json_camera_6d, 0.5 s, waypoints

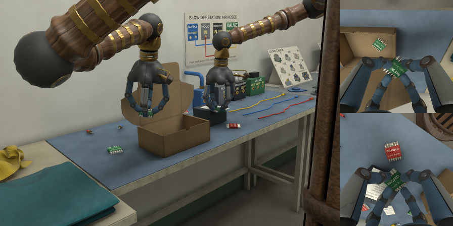R 217 -32 1322, 0 95 32, -92 13 -38, 42, tips 0 -32 177, 27 -1 177, 0 29 178, -27 -1 178. L -81 -16 1042, -7 89 46, -8 45 -89, 41, tips 0 30 178, 28 0 177, 0 -31 178, -27 0 178. Base. Camera 436, -4 -96 -27
{"right": {"position": [0.217, -0.032, 1.322], "rotation": [0.399, 0.297, -0.868, -0.917, 0.129, -0.378], "gripper": 0.042, "thumb": [0.000, -0.032, 0.177], "index": [0.027, -0.001, 0.177], "middle": [0.000, 0.029, 0.178], "ring": [-0.027, -0.001, 0.178]}, "left": {"position": [-0.081, -0.016, 1.042], "rotation": [0.995, 0.096, -0.039, -0.079, 0.454, -0.887], "gripper": 0.041, "thumb": [0.000, 0.030, 0.178], "index": [0.028, 0.000, 0.177], "middle": [0.000, -0.031, 0.178], "ring": [-0.027, 0.000, 0.178]}, "base": [0.000, 0.000, 0.000]}

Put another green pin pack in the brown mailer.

{"right": {"position": [0.218, -0.075, 1.312], "rotation": [0.398, 0.296, -0.868, -0.917, 0.129, -0.377], "gripper": 0.026, "thumb": [0.000, -0.024, 0.174], "index": [0.015, 0.000, 0.171], "middle": [0.000, 0.014, 0.171], "ring": [-0.012, 0.000, 0.170]}, "left": {"position": [-0.017, 0.030, 1.116], "rotation": [0.995, -0.017, -0.096, -0.087, 0.274, -0.958], "gripper": 0.026, "thumb": [0.000, 0.019, 0.173], "index": [0.014, 0.000, 0.171], "middle": [0.000, -0.016, 0.171], "ring": [-0.013, 0.000, 0.171]}, "base": [0.000, 0.000, 0.000]}
